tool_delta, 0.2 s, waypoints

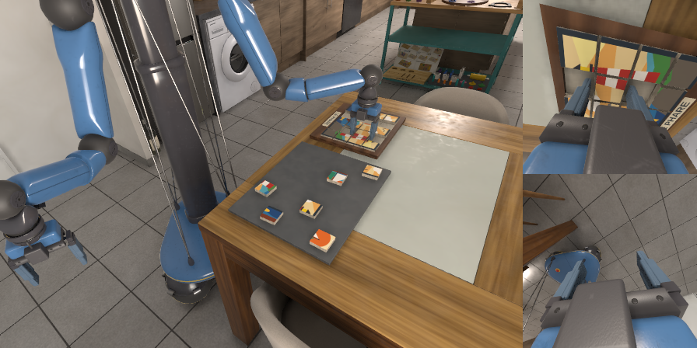R -522 597 421, 0 100 0, -87 0 -49, 94. L 332 665 1009, 0 100 0, -80 0 60, 66. Base. Camera 1452, -5 64 77, 100 8 0

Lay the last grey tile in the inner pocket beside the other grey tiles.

L501500497500500500500 B500500500
